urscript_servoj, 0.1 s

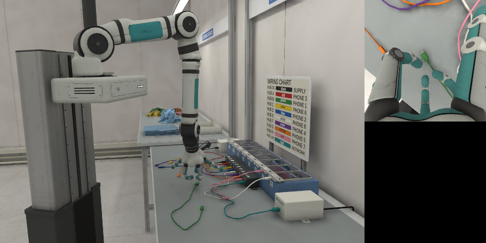R joints -44 71 112 137 25 -5, 320 354 902, -1 39 -92, 2 -92 -39, 30, tips 0 -23 132, 112 -37 130, 14 19 132, -13 18 132, -112 -36 130. Torso joints 994. Base. Camera 636 -948 1366, -27 95 -16, 96 27 -3
servoj([-0.7738, 1.2377, 1.9531, 2.3976, 0.4329, -0.0843])
rq_move(207)
set_thumb([0.000, -0.023, 0.132])
set_index([0.112, -0.037, 0.130])
set_middle([0.014, 0.019, 0.132])
set_ring([-0.013, 0.018, 0.132])
set_little([-0.112, -0.036, 0.130])
set_torso([0.994])
set_base([0.000, 0.000, 0.0000])

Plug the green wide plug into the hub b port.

servoj([-0.7969, 1.2945, 1.8893, 2.4317, 0.4294, -0.0683])
set_index([0.112, -0.036, 0.129])
set_middle([0.014, 0.019, 0.133])
set_ring([-0.013, 0.018, 0.133])
set_base([0.000, 0.000, -0.0002])
